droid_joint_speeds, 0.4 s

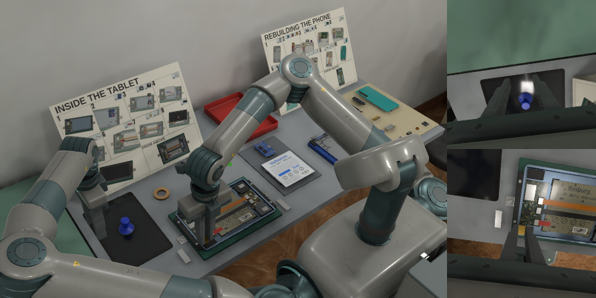R joints 112 -5 -99 106 -71 75 -73, 404 151 51, 0 0 -100, 0 -100 0, 15. L joints 124 54 -123 103 -73 81 -48, 581 373 70, -1 1 -100, 100 0 -1, 50. Torso joints 501. Camera -208 574 1022, 59 -46 -66, -59 -81 3

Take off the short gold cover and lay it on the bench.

[-0.06, -0.28, -0.08, -0.15, -0.07, -0.11, 0.12, 1.00, 0.00, -0.01, 0.00, 0.00, 0.00, 0.00, 0.01, 0.61, -0.001]
